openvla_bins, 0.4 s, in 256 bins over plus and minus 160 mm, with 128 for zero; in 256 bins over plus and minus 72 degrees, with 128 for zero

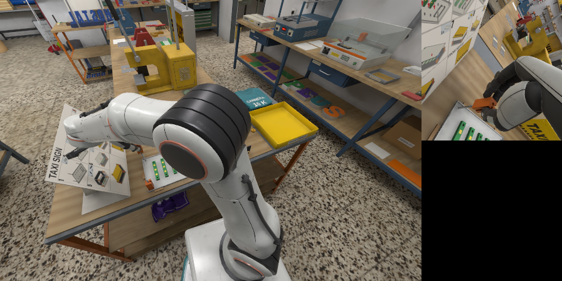R -338 19 734, 30 51 81, -41 -70 59, 19, tips 21 45 176, 34 85 178, 9 85 178, -14 60 80, -31 59 72. Base. Head -17 48. Camera 711, 0 -66 -75

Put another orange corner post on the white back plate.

127 133 135 128 128 127 8 128 128 128 128 128 128 128 128 128 128 128 128 128 128 128 128 128 128 128 128
